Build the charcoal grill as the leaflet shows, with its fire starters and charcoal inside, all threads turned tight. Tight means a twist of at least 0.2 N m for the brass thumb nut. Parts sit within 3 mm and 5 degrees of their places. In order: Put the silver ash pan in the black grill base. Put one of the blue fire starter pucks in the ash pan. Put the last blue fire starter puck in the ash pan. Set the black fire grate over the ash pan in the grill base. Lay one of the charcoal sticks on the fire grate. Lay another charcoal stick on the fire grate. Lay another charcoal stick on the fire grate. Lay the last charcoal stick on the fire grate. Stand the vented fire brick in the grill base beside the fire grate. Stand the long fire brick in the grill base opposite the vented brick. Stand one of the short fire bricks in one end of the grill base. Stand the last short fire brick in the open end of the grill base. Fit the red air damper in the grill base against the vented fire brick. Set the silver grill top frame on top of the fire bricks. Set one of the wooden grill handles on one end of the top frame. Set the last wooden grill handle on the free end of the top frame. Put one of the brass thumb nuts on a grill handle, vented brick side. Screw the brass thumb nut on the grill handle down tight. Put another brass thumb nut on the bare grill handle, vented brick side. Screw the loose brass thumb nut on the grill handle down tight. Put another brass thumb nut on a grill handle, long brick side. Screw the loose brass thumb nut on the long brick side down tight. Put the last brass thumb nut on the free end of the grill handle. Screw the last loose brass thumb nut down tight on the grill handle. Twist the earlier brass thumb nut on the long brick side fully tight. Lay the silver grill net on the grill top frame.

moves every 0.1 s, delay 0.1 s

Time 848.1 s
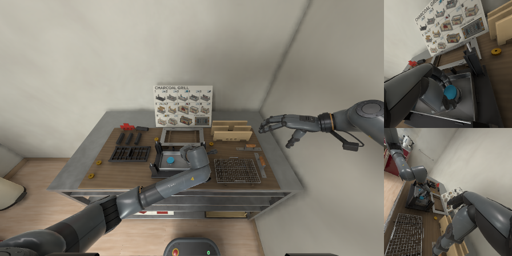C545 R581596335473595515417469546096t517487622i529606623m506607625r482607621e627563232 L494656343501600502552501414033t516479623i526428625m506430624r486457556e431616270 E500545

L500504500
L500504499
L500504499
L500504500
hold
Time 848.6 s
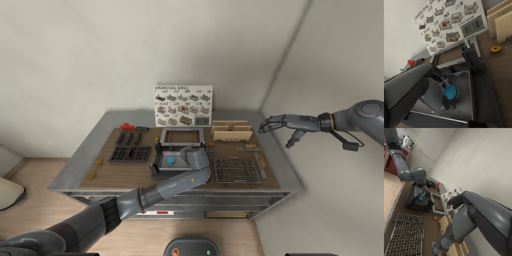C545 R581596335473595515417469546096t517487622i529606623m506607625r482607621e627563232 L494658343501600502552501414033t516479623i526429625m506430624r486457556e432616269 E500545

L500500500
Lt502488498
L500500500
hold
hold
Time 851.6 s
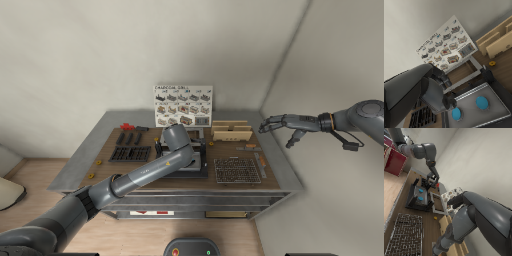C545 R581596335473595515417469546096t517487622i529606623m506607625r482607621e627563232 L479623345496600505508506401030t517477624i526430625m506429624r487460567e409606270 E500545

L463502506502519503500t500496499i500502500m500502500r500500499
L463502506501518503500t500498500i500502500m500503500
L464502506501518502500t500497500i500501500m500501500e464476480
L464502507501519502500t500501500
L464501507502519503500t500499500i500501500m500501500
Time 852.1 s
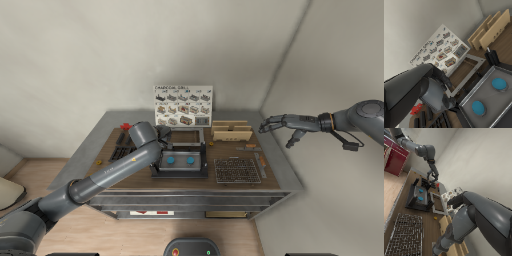C545 R581596335473595515417469546096t517487622i529606623m506607625r482607621e627563232 L460624348494599510473508404025t517473623i525432624m506432624r487460566e390595259 E500545

L464501506502518503500t500495499i500503499m500503499r500500499
L464501506502518503500t500501500i500499500m500499500r500500501
L464501506501519502500t500497500i500502500m500501500r500499500
L463502506501519502500t500502501i500499501m500499501r500500501
L463502506501518503500t500499500
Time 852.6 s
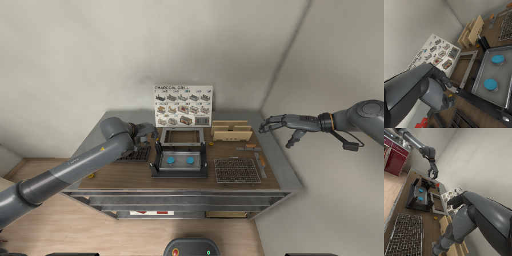C545 R581596335473595515417469546096t517487622i529606623m506607625r482607621e627563232 L441625351493599515441508420022t517472623i525434624m506432624r487460566e378578251 E500545

L463501507502518503500t500502500i500499500m500501500
L464501507502519503500m500501500
L464501506501519503500
L464501506501519503500
L465503506501519503500
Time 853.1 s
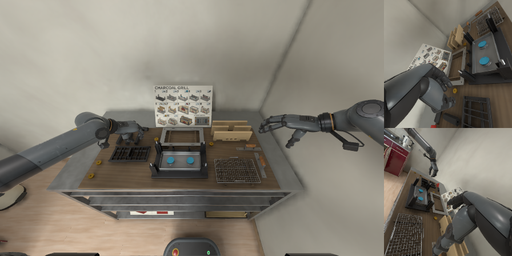C545 R581596335473595515417469546096t517487622i529606623m506607625r482607621e627563232 L421626354494598520417506445024t517473623i525433625m506433624r487460567e374567251 E500545

L466503506501519503500
L469506505501519503500
L474511505502519503500
L480517504502519503500
L486523502501519504500
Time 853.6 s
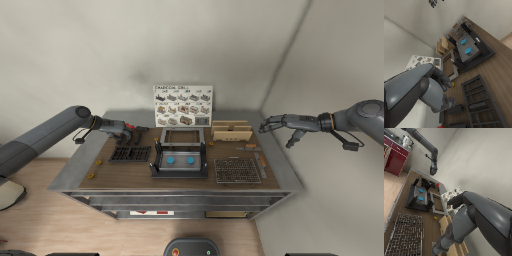C545 R581596335473595515417469546096t517487622i529606623m506607625r482607621e627563232 L405629357497597524403503477024t517473623i525433625m506433624r487460567e378573257 E500545

L492530501501517503500
L496539501501511502500
L499540501500505502500
L500531499
L500518500
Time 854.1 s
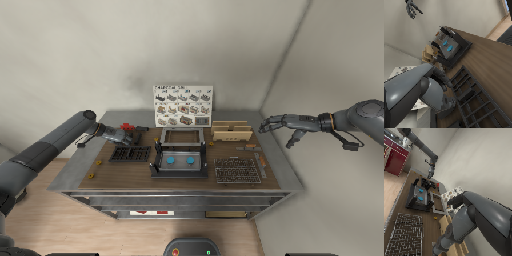C545 R581596335473595515417469546096t517487622i529606623m506607625r482607621e627563232 L402647357499597525400500498024t517473623i525433625m506433624r487460567e383581263 E500545

L500508499
hold
hold
hold
hold
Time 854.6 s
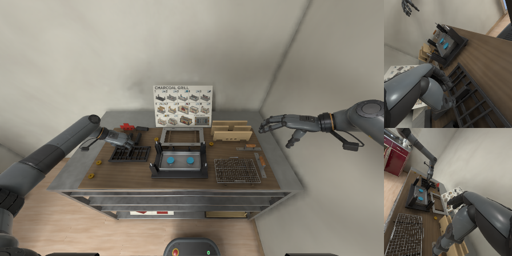C545 R581596335473595515417469546096t517487622i529606623m506607625r482607621e627563232 L402650357499597525400499498024t517473623i525433625m506433624r487460567e384582264 E500545

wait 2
L501508500
L502515500
L503519500501500499500
L501518501
L501515500500500500500
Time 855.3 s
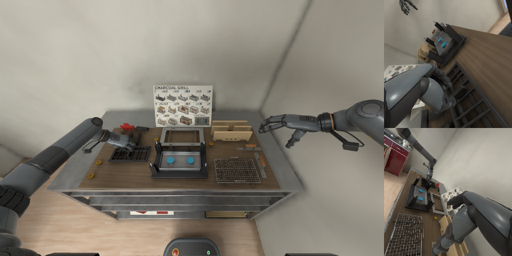C545 R581596335473595515417469546096t517487622i529606623m506607625r482607621e627563232 L402657357499597526400500498024t517473623i525433625m506433624r487460567e386586264 E500545

L500509500
hold
hold
Lt500498500i500502500m500503500
Lt500496500i500504500m500505500
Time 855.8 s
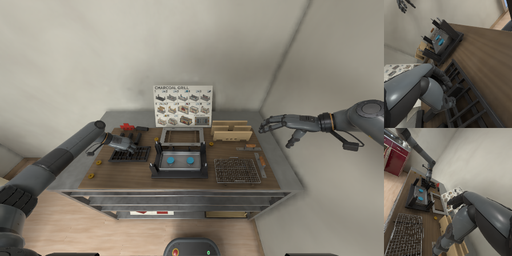C545 R581596335473595515417469546096t517487622i529606623m506607625r482607621e627563232 L403660358499597526400500498024t517473623i525433625m506433624r487460567e387587265 E500545

Li500504500
Lt500497500i500505500m500505500
Lt500497500i500505500m500505500
Lt500497500i500505500m500505500
Lt500497500i500505500m500505500
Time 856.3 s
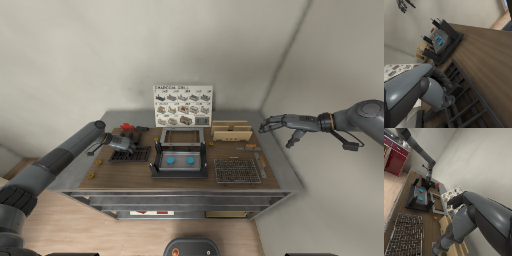C545 R581596335473595515417469546096t517487622i529606623m506607625r482607621e627563232 L403660358499597526400500498012t517468623i525440625m506441625r487460567e387587265 E500545

Lt500497500i500505500m500500499
Lt500497501i499505500m500499500
Lt501494498i500503498m500504498r500500499
Lt502481493i499509496m500511496r500500497
Lt504469485i499516492m500516492
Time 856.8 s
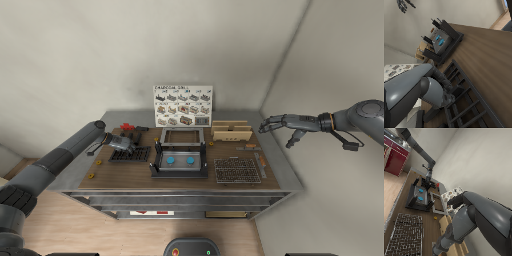C545 R581596335473595515417469546096t517487622i529606623m506607625r482607621e627563232 L402660358499597526400500498006t517466624i524443625m506443624r487460566e387587265 E500545

Lt504468484i499517492m500516492r500500497
Lt505468484i499518492m500517491r500500497
Lr500500497
Lr500500497
Lr500500497
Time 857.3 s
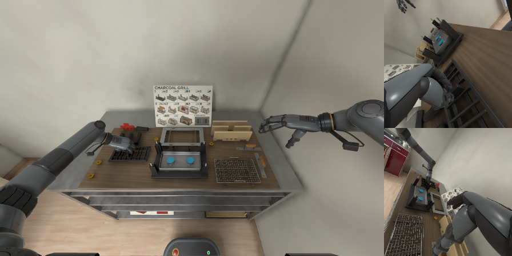C545 R581596335473595515417469546096t517487622i529606623m506607625r482607621e627563232 L402660357499597526400500498004t517464623i524444624m506444624r487460561e387587265 E500545

hold
Lr500499497
hold
hold
Lr500499499
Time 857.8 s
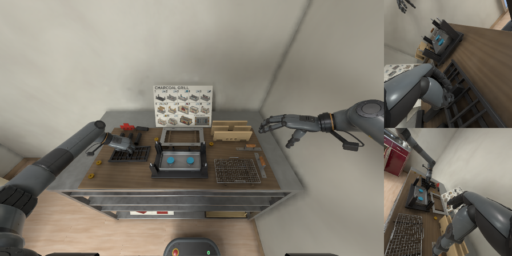C545 R581596335473595515417469546096t517487622i529606623m506607625r482607621e627563232 L403660357499597526400500498004t517464623i524444624m506444624r487458557e387587265 E500545

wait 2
L501487500
L501475500e491487496
L500463501e488482495
L500457499e488481495
L500455499
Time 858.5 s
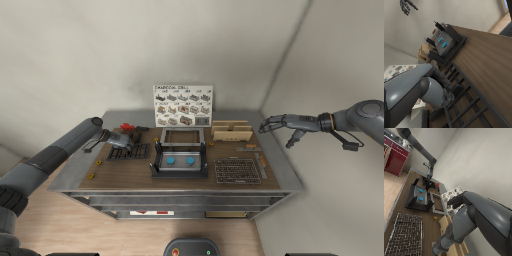C545 R581596335473595515417469546096t517487622i529606623m506607625r482607621e627563232 L403650357499597526400500498004t517464623i524443625m506444624r487458557e383580263 E500545

L501457499
L502458499
L505456499
L520459495
L536465491
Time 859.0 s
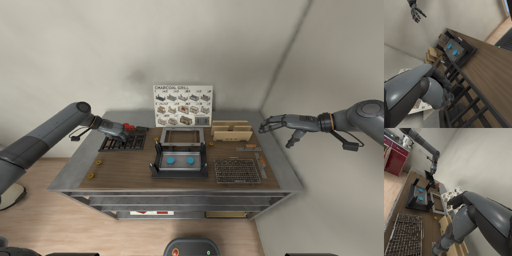C545 R581596335473595515417469546096t517487622i529606623m506607625r482607621e628563232 L405627357499597526400499498004t517464623i524443625m506444624r487458557e379572260 E500545

L547478489e496491496
L553489489e499496500
L556495488e501501502
L555495488500500499500e503504505
L555495488e505506508
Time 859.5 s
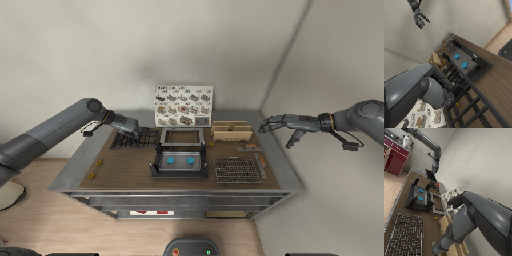C545 R581596335473595515417469546096t517487622i529606623m506607625r482607621e627563232 L431620352498597526400499498003t517464623i524443625m506444624r487458557e378571260 E500545

L555494487e507507511
L555494487e509508514
L555494488e511509517
L555495488
L554497488
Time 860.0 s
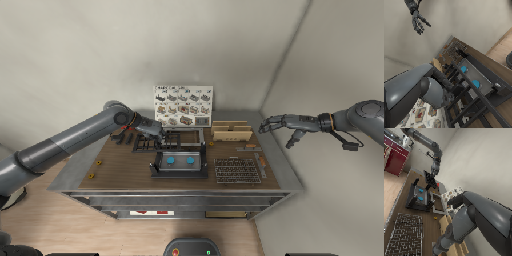C545 R581596335473595515417469546096t517487622i529606623m506607625r482607621e627563232 L460618347499597526400499498003t517464623i524443625m506444624r487458557e384576269 E500545

L549509489t503469485r500499500
L540521490
L523526493
L508523497
L500514499
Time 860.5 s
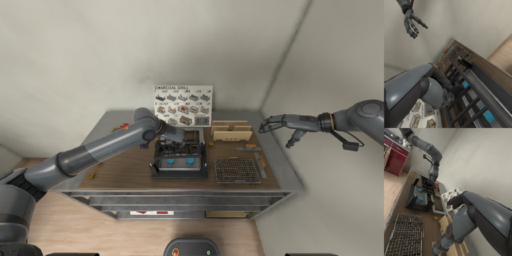C545 R581596335473595515417469546096t517487622i529606623m506607625r482607621e627563232 L480627343499597526400499497004t517464623i524443625m506444624r486457557e391584274 E500545

hold
hold
hold
hold
hold
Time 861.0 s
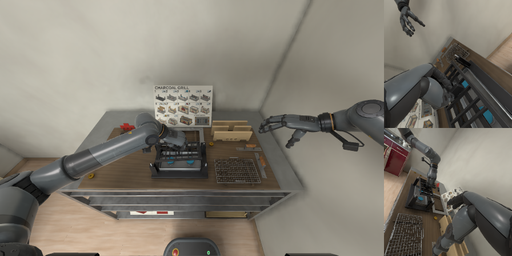C545 R581596335473595515417469546096t517487622i529606623m506607625r482607621e627563232 L480629343499597526400500497004t517464623i524443625m506444624r486457557e391585273 E500545

hold
hold
hold
hold
hold
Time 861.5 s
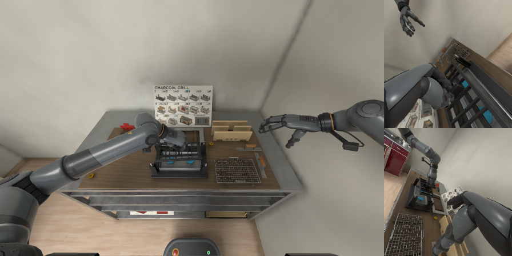C545 R581596335473595515417469546096t517487622i529606623m506607625r482607621e627563232 L480629343499597526400500497004t517464623i524443625m506444624r486457557e391585273 E500545

L500500499499503499500
L500504500499505498500
L500512500499505498500
L500521500499504498500
L501527499
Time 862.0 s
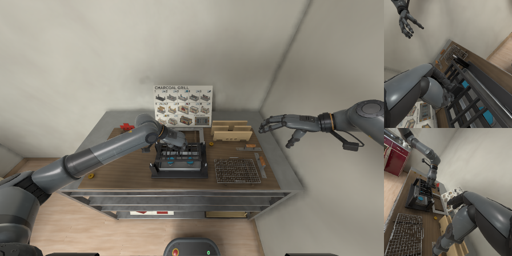C545 R581596335473595515417469546096t517487622i529606623m506607625r482607621e627563232 L480634343503597524400502504004t517464623i524443625m506444624r486457557e392587273 E500545

L501528499500501500500
L500521500
L500513499
hold
hold
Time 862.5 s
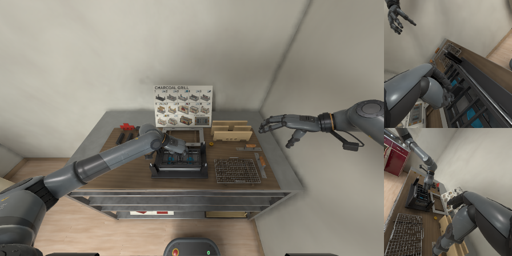C545 R581596335473595515417469546096t517487622i529606623m506607625r482607621e627563232 L481646343504597524400503505004t517464623i524443625m506444624r486457557e394591272 E500545

L500497499
hold
hold
L500498500
hold
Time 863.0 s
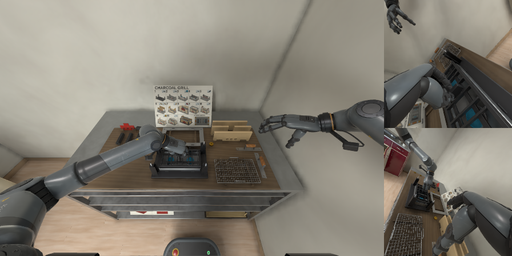C545 R581596335473595515417469546096t517487622i529606623m506607625r482607621e627563232 L481646343504597524400503505004t517464623i524443625m506444624r486457557e394591272 E500545

hold
hold
hold
L500499499
L500500499
L500502499500500499500
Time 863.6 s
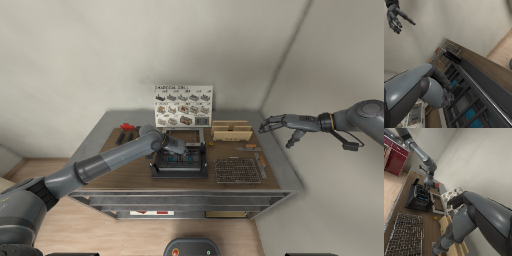C545 R581596335473595515417469546096t517487622i529606623m506607625r482607621e627563232 L481646343504597524400503505004t517464623i524443625m506444624r486457557e394591272 E500545

L500502499
L500503499
L500503499
L500503499
L500502500
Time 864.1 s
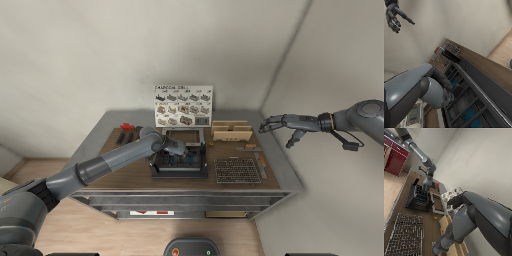C545 R581596335473595515417469546096t517487622i529606623m506607625r482607621e627563232 L481649343505597524400504505004t517464623i524443625m506444624r486457557e395592272 E500545

L500501499
L500500499
hold
L500498499
hold
L500498500
hold
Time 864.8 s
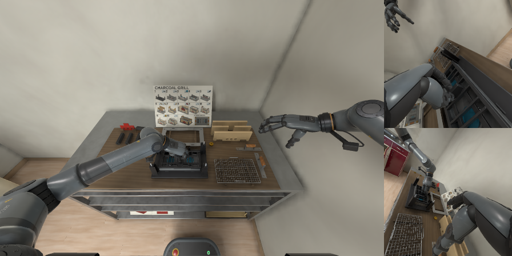C545 R581596335473595515417469546096t517487622i529606623m506607625r482607621e627563232 L481649343505597524400504505004t517464623i524443625m506444624r486457557e395592272 E500545

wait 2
L500500500t501482494i499511496m500509496
Lt500498500i500501500m500501500
Lt500501500i500499500m500499500
Lt500501500i500498500m500498500
Lt500501499i500498499m500498499
Lt500502499i500498499m500498499
Lt500505500i501494500m500494500r500501503
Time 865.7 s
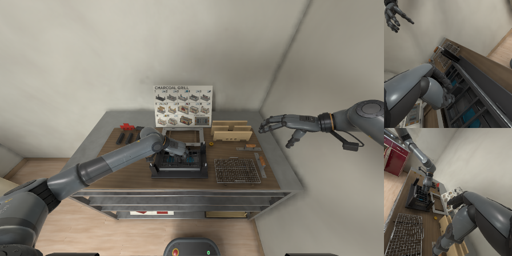C545 R581596335473595515417469546096t517487622i529606623m506607625r482607621e627563232 L481649344505597524400504505009t517467623i525441624m506442624r486457557e395592272 E500545

Lr500502506
Lt500503501r500503507
Li500499500r500501506
Lm500499500r500500504
hold
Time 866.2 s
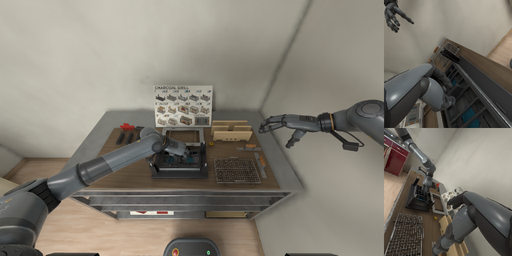C545 R581596335473595515417469546096t517487622i529606623m506607625r482607621e627563232 L481649343505597524400504505019t517472624i525435625m506436624r487460565e395592272 E500545

hold
Lr500500501e502505497
Le508516492
Le513525487
Le517528485
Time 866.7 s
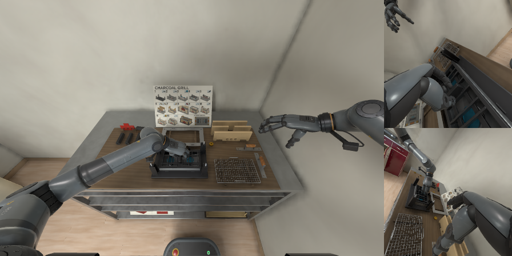C545 R581596335473595515417469546096t517487622i529606623m506607625r482607621e627563232 L481649343505597524400504505020t517472624i525435625m506435624r487459567e398598269 E500545

Le519526486
Le514518490
hold
hold
L500499500
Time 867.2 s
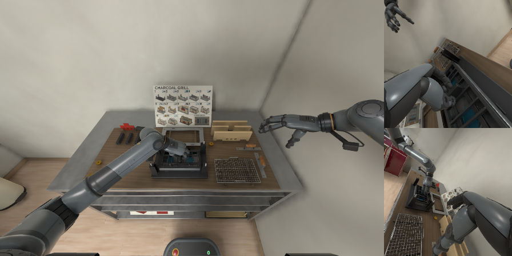C545 R581596335473595515417469546096t517487622i529606623m506607625r482607621e627563232 L480649343505597524400504505020t517472624i525435625m506435624r487459567e403605265 E500545

hold
L500499500
L498488500500499499500
L495474499499497498500
L483466497498495496500
L470466495497494495500
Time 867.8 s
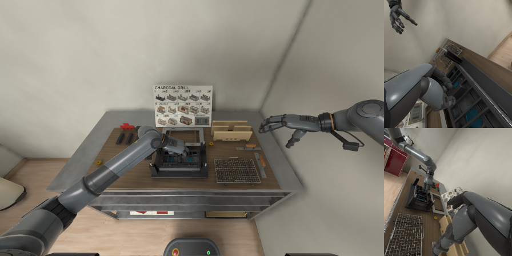C545 R581596335473595515417469546096t517487622i529606623m506607625r482607621e627563232 L479642343506597523400506502020t517472624i525435625m506435624r487459567e400603263 E500545

L459471493497493495500
L454477492497493496500e478490474
L451480492497494496500
L451481492497494495500
L451482492497494496500
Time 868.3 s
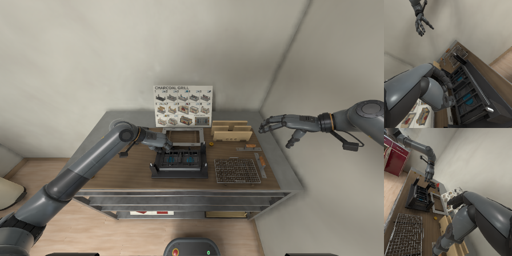C545 R581596335473595515417469546096t517487622i529606623m506607625r482607621e627564232 L456628339512597520402514490020t517472624i525435625m506435624r487459567e388597250 E500545

L451482492497494496500
L451481493497494496500
L451481492497494496500
L451481492497494496500
L451482492497494496500
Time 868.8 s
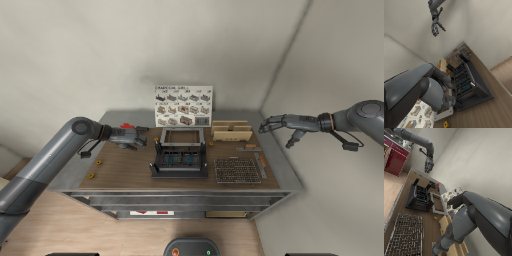C545 R581596335473595515417469546096t517487622i529606623m506607625r482607621e627564232 L431618334518597518405521478020t517472624i525435625m506435624r487459567e382591237 E500545

L451482492496494495500
L451482493496494495500
L451488493497493495500
L453496493497492496500
L466508494497493496500
